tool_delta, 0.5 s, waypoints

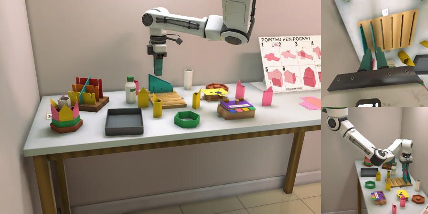R -7 335 1222, 0 100 0, 24 0 -97, 17. Base. Camera 443, 0 38 93, 100 -1 0

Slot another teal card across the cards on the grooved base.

R500500528500500500500
